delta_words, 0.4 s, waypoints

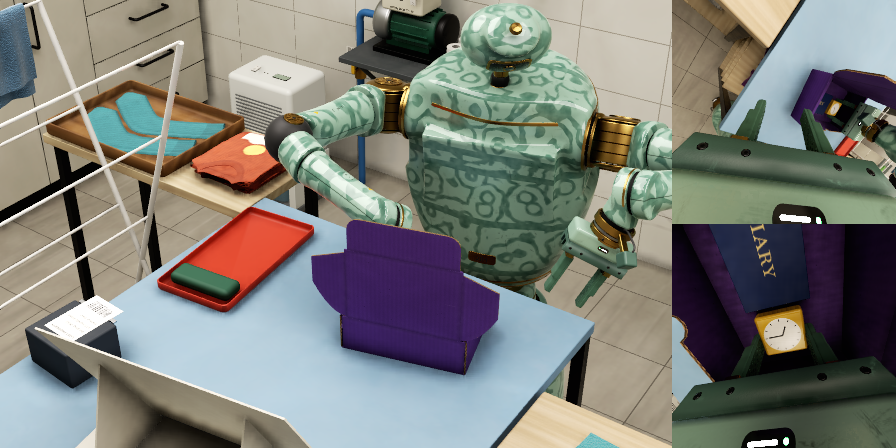R 63 1165 1498, 0 100 1, -36 1 -93, 55. L 358 1034 1394, -46 89 -2, -88 -45 15, 49. Base. Camera 1186, -1 54 84, 100 2 0

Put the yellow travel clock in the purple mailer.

R up 1 open 11 L right 0 tipaway 0 B500500500
